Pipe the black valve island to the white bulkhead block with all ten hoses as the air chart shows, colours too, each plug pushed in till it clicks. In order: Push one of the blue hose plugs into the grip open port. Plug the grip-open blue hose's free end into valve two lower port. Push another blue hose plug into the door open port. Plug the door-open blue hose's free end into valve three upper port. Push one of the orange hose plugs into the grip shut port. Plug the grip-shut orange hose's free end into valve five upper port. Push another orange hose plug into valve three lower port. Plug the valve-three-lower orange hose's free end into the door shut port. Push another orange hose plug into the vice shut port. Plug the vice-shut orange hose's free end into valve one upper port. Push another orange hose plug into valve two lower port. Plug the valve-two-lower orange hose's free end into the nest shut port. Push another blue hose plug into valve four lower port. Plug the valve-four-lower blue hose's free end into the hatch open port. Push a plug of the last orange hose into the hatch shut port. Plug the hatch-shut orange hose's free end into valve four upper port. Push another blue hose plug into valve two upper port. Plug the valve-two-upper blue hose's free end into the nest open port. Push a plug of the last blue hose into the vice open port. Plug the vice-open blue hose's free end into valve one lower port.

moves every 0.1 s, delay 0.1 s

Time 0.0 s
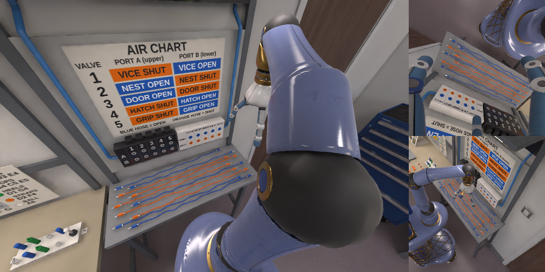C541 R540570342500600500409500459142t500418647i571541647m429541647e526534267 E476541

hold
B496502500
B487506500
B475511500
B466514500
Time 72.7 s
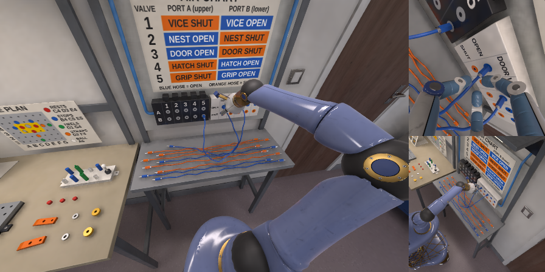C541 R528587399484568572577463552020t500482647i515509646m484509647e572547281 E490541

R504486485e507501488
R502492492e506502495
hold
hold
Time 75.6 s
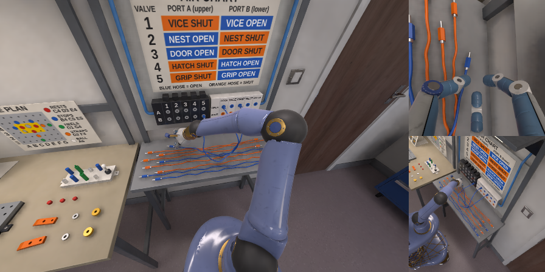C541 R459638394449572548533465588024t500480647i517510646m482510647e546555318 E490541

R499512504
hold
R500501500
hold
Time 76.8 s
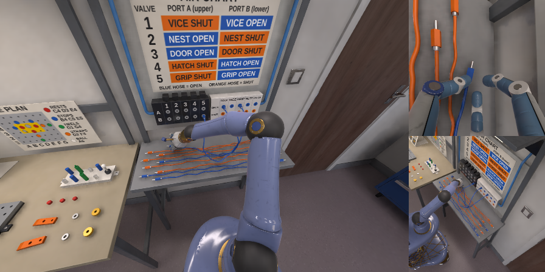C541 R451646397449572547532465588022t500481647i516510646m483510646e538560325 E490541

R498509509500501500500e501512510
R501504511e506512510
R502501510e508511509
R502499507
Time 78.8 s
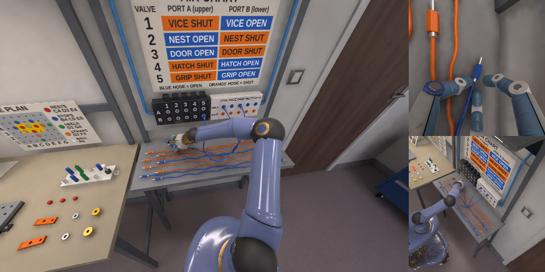C541 R454651400448572546531465589018t500484646i516509646m485509646e547568330 E490541

Rt500503501i496497500m504498500
Rt500503501i496497500m504497500
Rt500503501i496497500m504497500
Rt500504501i496498500m504497500
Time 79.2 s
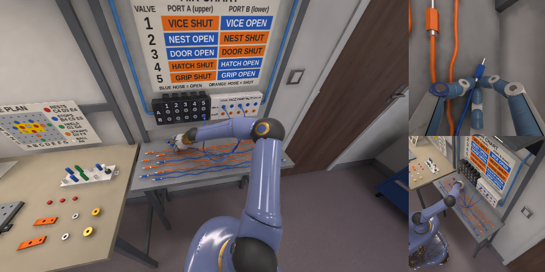C541 R454651400448572546530465589008t500489647i511506647m489507647e547568330 E490541

Rt500505500i495498500m505496499
Rt500506500i495498500m506496499
Rt500507499i495497500m502498499
Rt500502499i495497500
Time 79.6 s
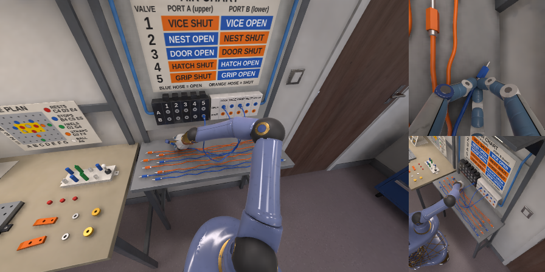C541 R455651400448572546530465589003t500492648i506505647m490508649e547568330 E490541

Ri494496499
Rt500509495i492494494m511491494
R500500500i491494494
R500497500t500511496
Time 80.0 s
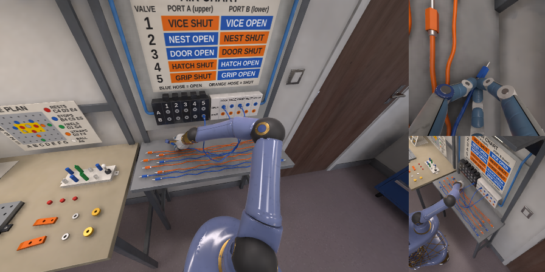C541 R455651400448572546530465589001t500492648i505504648m491507648e547568330 E490541

R501490499
R502484498
R502484498t500510495i493495495m510492494
Rt500511494i492494494m512491493
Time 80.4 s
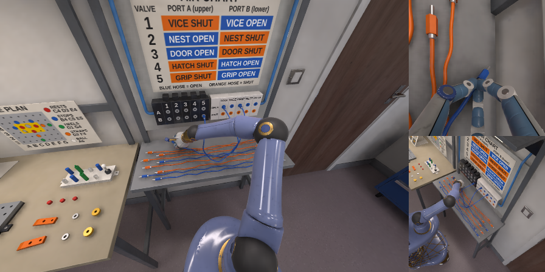C541 R455646399448572546530465589000t500494648i503504647m491507648e549567329 E490541

Rt500512494i491493493m513490492
Rt500512493i490492493m514490491
Rt500513493i489491493m515489491
Rt500514492i499497498m515489490
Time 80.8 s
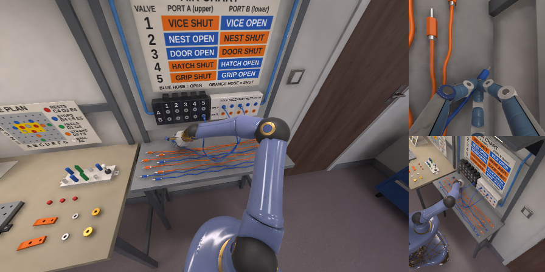C541 R455646399448572546530465589000t500494648i502504646m492507648e549567328 E490541

Ri504500501
Ri504500500
hold
hold
Rm515489490
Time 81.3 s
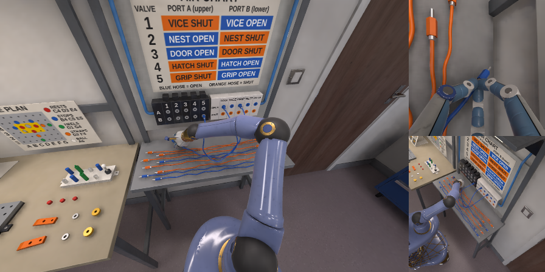C541 R455646399448572546530465589001t500494648i506506647m492507648e549567328 E490541

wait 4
R502491494501503500500
R504482488501506501500
R506473483501509501500
R510467482501510501500
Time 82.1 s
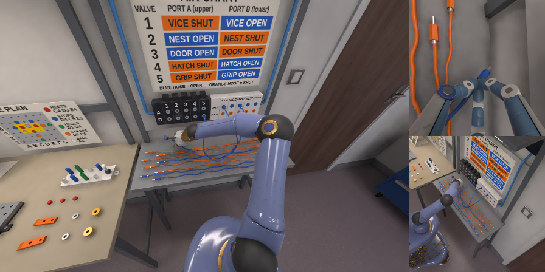C541 R457639395451571551538464586001t500494648i506506647m492507648e547558321 E490541

R512461480501511501500
R515458480501512501500
R516457481502513500500
R516457482502514500500
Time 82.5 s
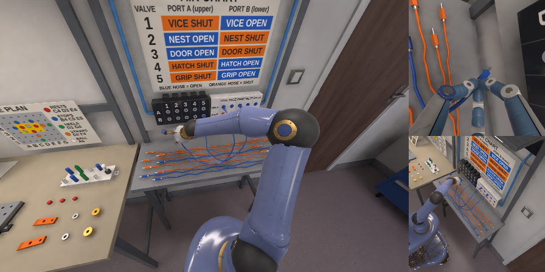C541 R463622388460569561552463577001t500494648i506506647m492507648e545544301 E490541

R517457484502514501500
R518456487501515501500
R518456492501516501500
R517458497502516501500
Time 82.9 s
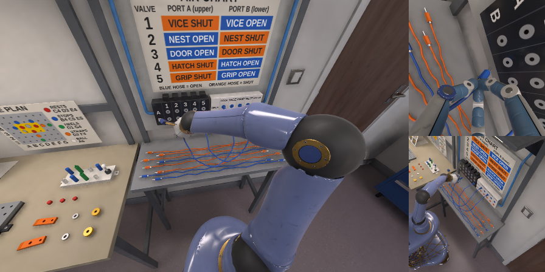C541 R471603383473566570568462563001t500494648i507506647m492507648e541537282 E490541

R515464505502514501500
R512471512502511501500e493498496
R506482516501508500500e488499501
R502491514501505500500e485499501
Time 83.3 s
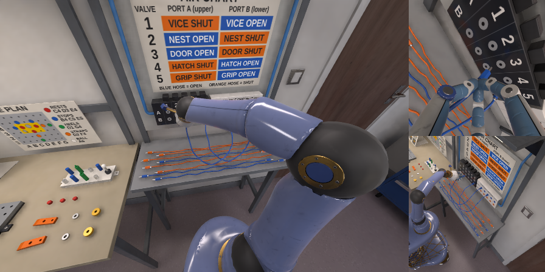C541 R476591386484565574578462550001t500494648i507506647m492508648e538536279 E490541

R499496508e489499500
R500498503e495499499
R501499501
hold
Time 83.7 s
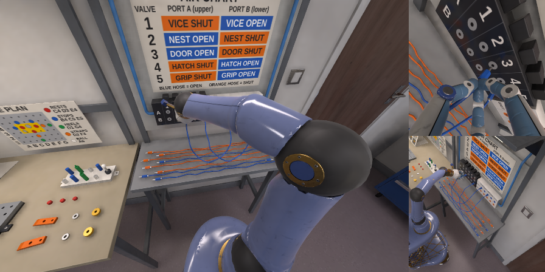C541 R476590389485564575578461548001t500494648i507506647m492508648e536536279 E490541

hold
hold
hold
R499500502501500500500
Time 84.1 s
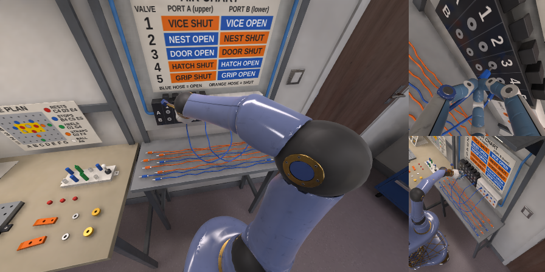C541 R476590389485564575579461548001t500494648i507506647m492508648e536536279 E490541

R498499505
R499500505501500500500
R501502504
R501502503
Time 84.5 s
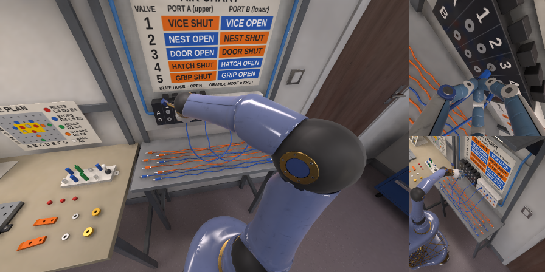C541 R476591390485563576579461548001t500494648i507506647m492508648e535536280 E490541

R501502503
R501501503
R501501503
R500501503
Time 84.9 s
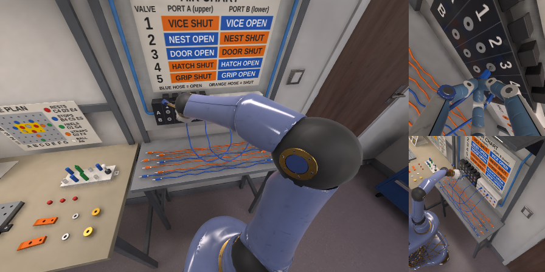C541 R476592392485563576579461548001t500494648i507506647m492508648e536536282 E490541

R500501502
R500500503
R499499503
hold
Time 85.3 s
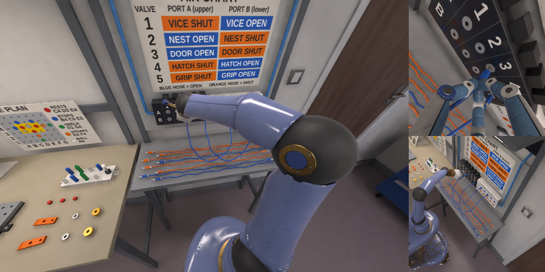C541 R476592393485563576578461548001t500494648i507506647m492508648e536537284 E490541

hold
hold
R500500505501499500500
R499500509
R498500511501500500500
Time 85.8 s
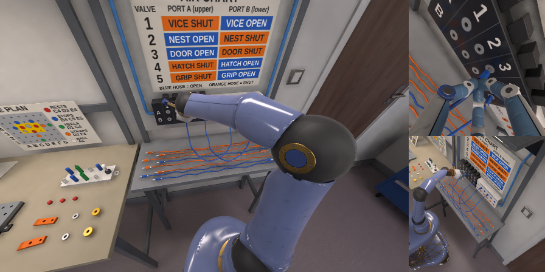C541 R476592394485563576578460548001t500494648i507506647m492508648e537537286 E490541

R498500512
R498499513
R498500515
R498501514
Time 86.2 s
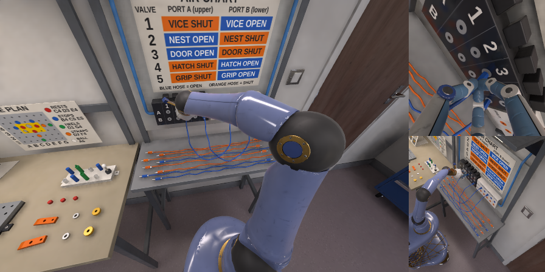C541 R475592398485563576578460548001t500494648i506506647m492507648e538539291 E490541

Ri501498501
R500501504
R501501499
R501501495
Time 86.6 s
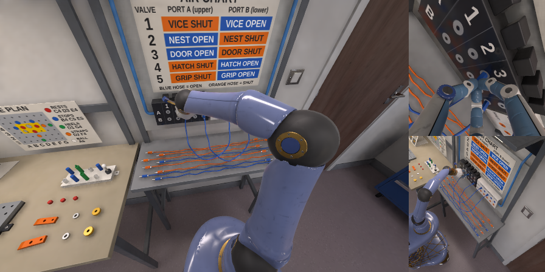C541 R475592398485563576578460548001t500494648i507506647m490505647e538538290 E490541

R501501494
R500501496
hold
hold
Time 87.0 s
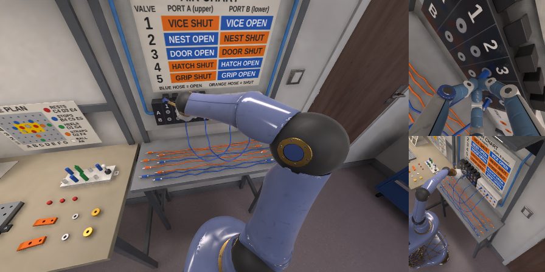C541 R476592396485562577578460548001t500494648i507506647m491505647e537538287 E490541

Rt500494498i503500499m500500499
R500500499t500486498i508503499m494504499
R500499499t500485498i508503500m493505499
R500498498t500489499m493503498
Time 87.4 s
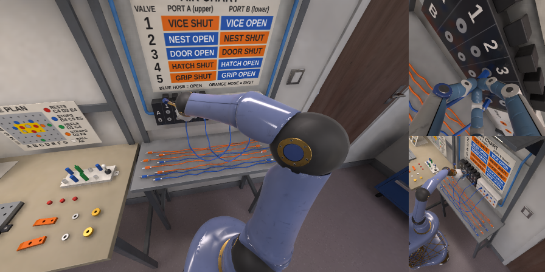C541 R476592396485562577578460548011t500486646i511507646m488508647e537538287 E490541

R501496495t500498501m497501500
R502493490t500502501m500500501
R503488484t500503501m501499501
R503486479e500495476
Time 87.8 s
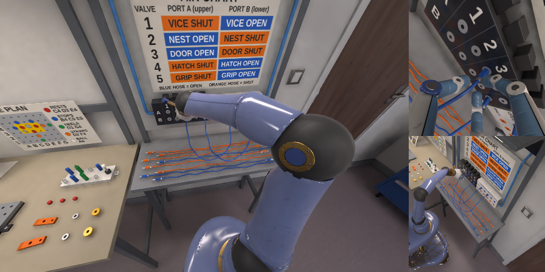C541 R476589393485562577578460548021t500481646i515509647m484510647e535536280 E490541

R503486480e512499486
R504488484499500500500e520501496
R502492490e514502499
hold
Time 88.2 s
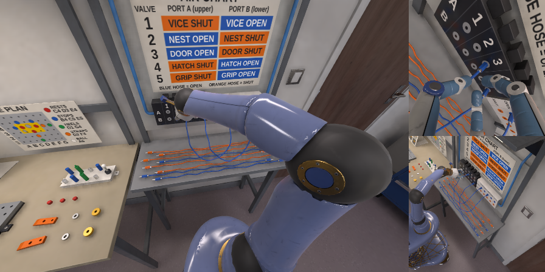C541 R478583385485562577578460548019t500482646i515509647m485509647e541536277 E490541

R500499500
hold
R501499499t500498500i503501500m498501500
R508498495500502500500t500496500i505502500m496502500
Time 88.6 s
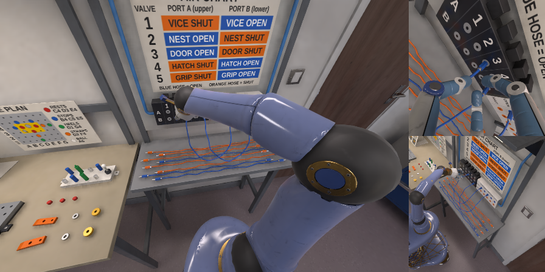C541 R478583385485562577578460548019t500482646i515509647m485509647e541536277 E490541

R517496490499505500500
R529497488499507500500
R538500489499507500500i501501500m499501500
R546503491498507500500e539509495
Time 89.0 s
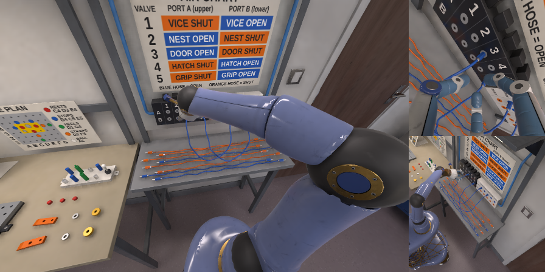C541 R487582381490563577581461543028t500478646i519511647m481511647e552538275 E490541

R550505493498507500500e539511493
R552507495498507500500e535512490
R553509496498507500500e531513487
R553510497498507500500e528513486
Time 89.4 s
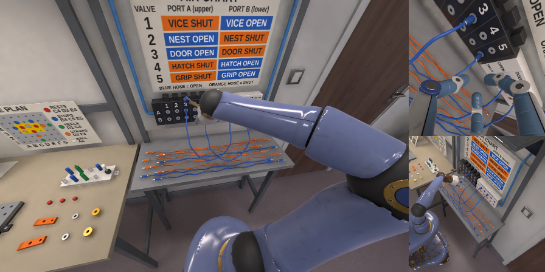C541 R508584378497564577585462536028t500478646i519511647m481511647e567543271 E490541

R552511499499507500500e525512486
R552512500499507500500e522511487
R551513501499507500500e519511487
R551514503498507500500e516511489
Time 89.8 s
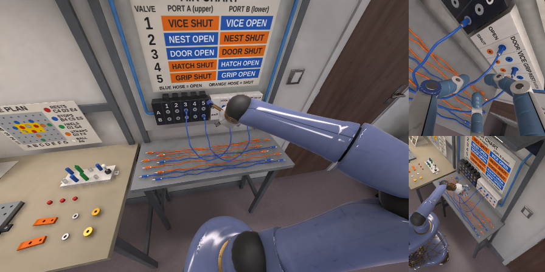C541 R530589378503565576589463528028t500478646i519511647m481511647e577548265 E490541

R550515505498507500500e513510491
R550517506499507500500e511508492
R549518507499507500500e509506495
R548519509499507500500e507505499
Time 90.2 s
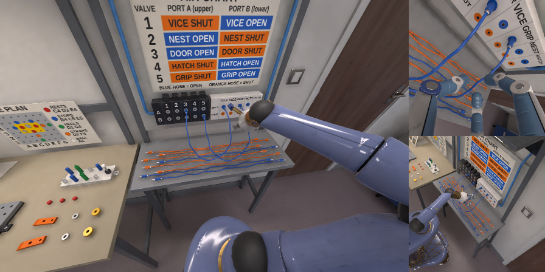C541 R551596380510567574591464520028t500478646i519511647m481511647e583552262 E490541

R546521511499507500500e505504503
R545524513499508499500e504503507
R543526515499508499500e503503513
R539528518499508500500e503503518
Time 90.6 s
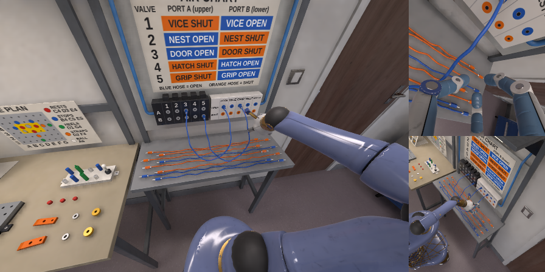C541 R570606385518568571593464511028t500478646i519511647m481511647e585554265 E490541

R536530519499509500500e504504523
R531533522499509500500
R526537525499509500500
R517540527499509500500
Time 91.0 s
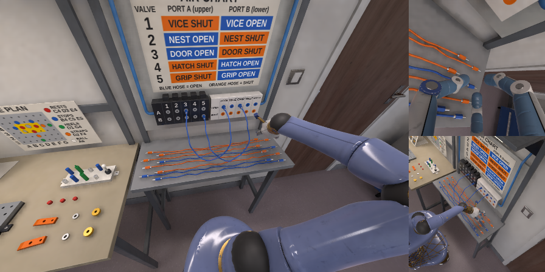C541 R586622395526570566594465500028t500478646i519511647m481511647e587557277 E490541

R507541528499509500500
R493541526499509500500
R481539523499509500500
R469526515500507500500
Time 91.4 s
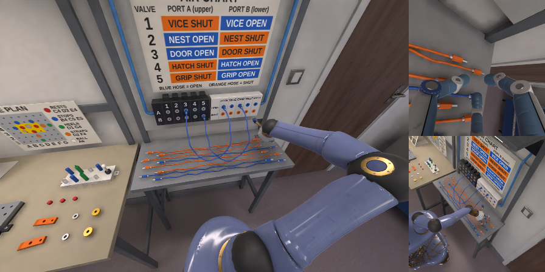C541 R587638404533572561593465490028t500478646i519511647m481511647e588565295 E490541

R463512506
R466503501500501500500
R474500501
R485500501
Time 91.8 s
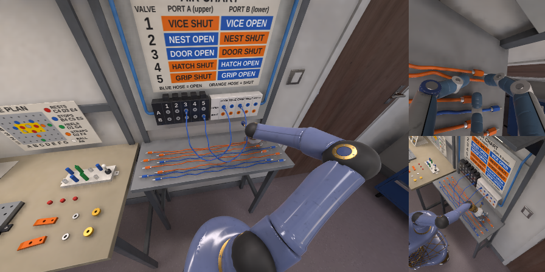C541 R574643407536572559593465486028t500478646i519511647m481511647e584565303 E490541

hold
hold
hold
hold
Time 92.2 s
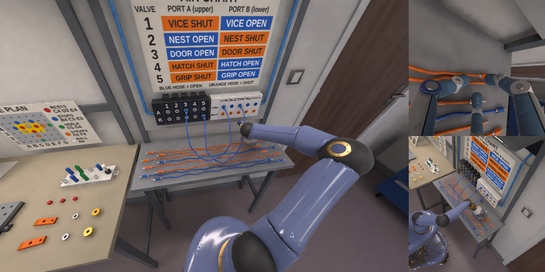C541 R571643407536572559593465486028t500478646i519511647m481511647e583565304 E490541

R504500503500501500500t500501500i498499500m501499500
R508502506t500502499i496498498m503498499
R511503508500502500500t500507497i490494495m509495496
R512502509500502500500t500501500i497499499m502499499
R513502510500502500500t500505498i494497497m506497497
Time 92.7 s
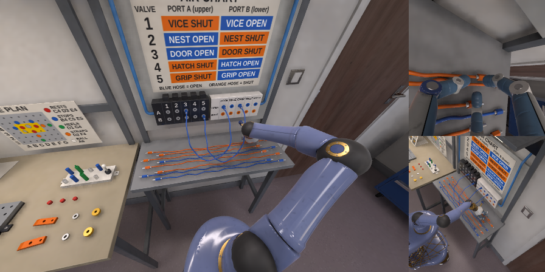C541 R575644409537572558592465484017t500482645i513508644m486508645e584568306 E490541

R513503509500502500500t500497502i505503503m496502503
R511506508501502499500m496502502
R507508508501502499500t500497502
R503507510500501500500
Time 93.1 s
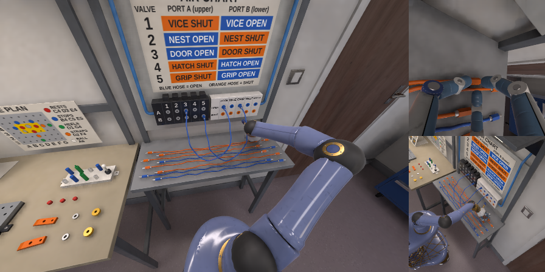C541 R579646413539572557592465481022t500480646i516510646m484509646e585571308 E490541

R499505512
R497502514
R496501515
R497500513
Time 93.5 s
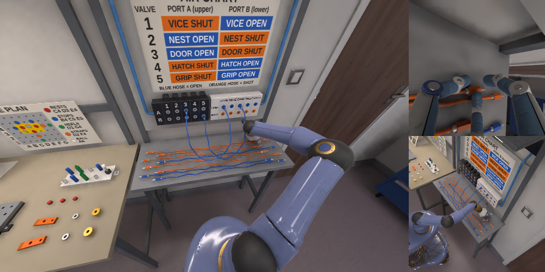C541 R579648418539572557592465481024t500480647i517510647m483510646e584574313 E490541

R497500510
hold
hold
R500499500
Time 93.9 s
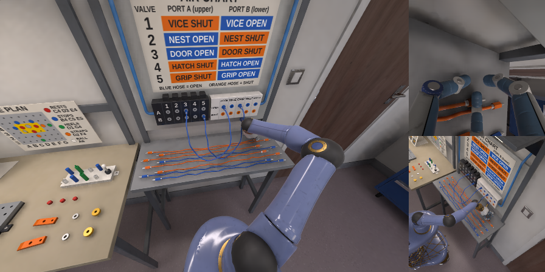C541 R578648422539572557592465481024t500480647i517510647m483510646e583576315 E490541

hold
hold
hold
hold
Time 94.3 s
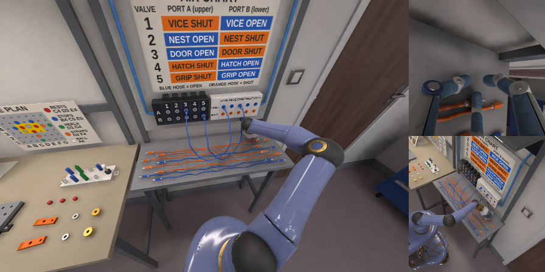C541 R578648422539572557592465481024t500480647i517510647m483510646e583576315 E490541

hold
hold
hold
hold
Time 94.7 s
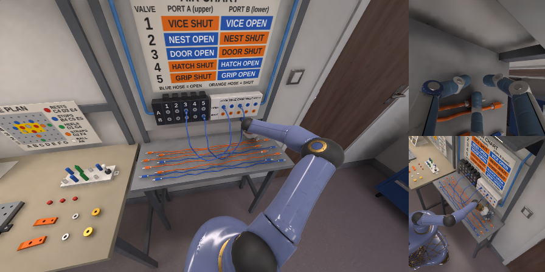C541 R578648422539572557592465481024t500480647i517510647m483510646e583576315 E490541

hold
hold
hold
R496499496500496500500t500501499i499499499
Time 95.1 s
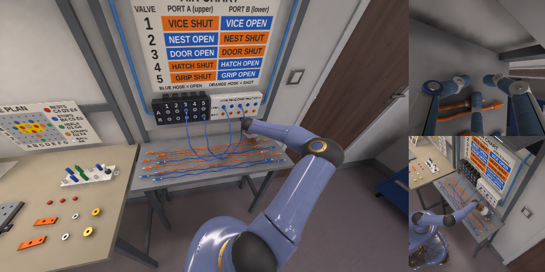C541 R578648422539572557592465481024t500480647i517510647m483510646e583576315 E490541

R491499493500493500500t500505498i495497497m504498498
R491503492500492500500t500501500i499499500m501500500
R493508494500494500500t500502499i497498499m503498499
R496509497t500505498i492496497m508496497
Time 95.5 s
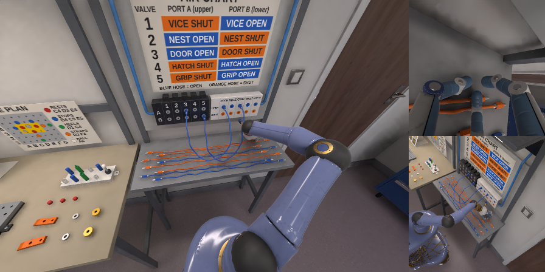C541 R574650419534572561593465490017t500483645i514508645m485509645e585575312 E490541

R499507499500499500500t500499501i501501501m499500501
R500505500
R500502500m494503503
Rm493503503
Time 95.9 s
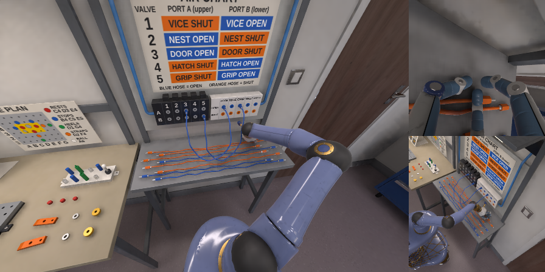C541 R574651419533572561593465490016t500482647i515509646m489508644e585575312 E490541

Rm492503504
Rm491503504
Rt500504500i497498500m497499503
Rt500505500i496497500m500498502
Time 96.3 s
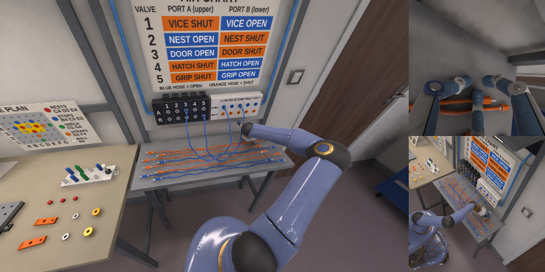C541 R574651419533572561593465491017t500482647i515509647m489508646e585575313 E490541

Rt500505500i496497500m501497501
Rt500505500i496497500m502497501
Rt500505500i495498500m503497501
Rt500505500i495498500m503497501
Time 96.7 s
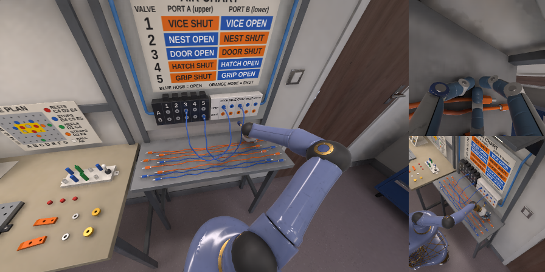C541 R574651419533572561593465490005t500489647i510506647m492506647e585575312 E490541

Rt500505500i495497500m504497500
Rt500505500i495497500m505496500
R500499500t500506499i494497499m505496499
R500495500t500507499i493496499m506495499
